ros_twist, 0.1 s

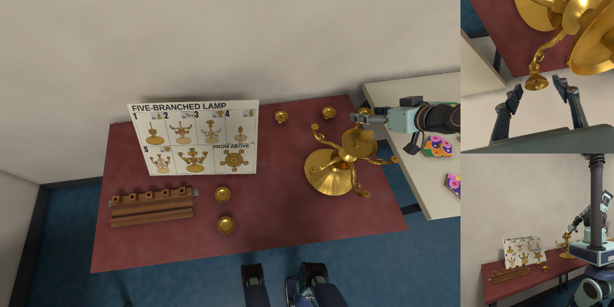R 617 -245 216, 62 17 -77, -25 97 2, 76. Base. Camera 214 183 814, 43 3 -90, -2 -100 -4

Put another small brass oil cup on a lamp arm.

twist: {linear: {x: -0.023, y: 0.014, z: 0.137}, angular: {x: 0.00, y: 0.00, z: -0.13}}
gripper: {position: 0.076}
cmd_vel: {linear: {x: 0.000, y: 0.000}, angular: {z: 0.00}}
